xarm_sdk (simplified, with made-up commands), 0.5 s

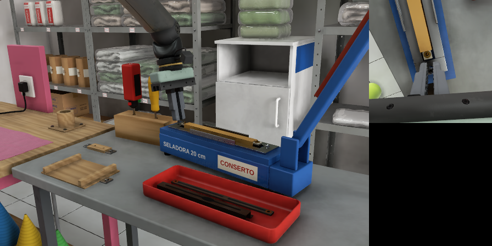R 630 -269 906, -11 -18 -98, -84 54 0, 8. Base. Camera -240 -616 1169, 89 34 -29, 35 -94 -3
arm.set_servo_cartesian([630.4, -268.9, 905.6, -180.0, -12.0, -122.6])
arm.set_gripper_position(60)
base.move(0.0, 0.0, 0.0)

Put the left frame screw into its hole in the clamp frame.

arm.set_servo_cartesian([630.3, -269.0, 901.5, -179.9, -12.0, -122.6])
arm.set_gripper_position(0)
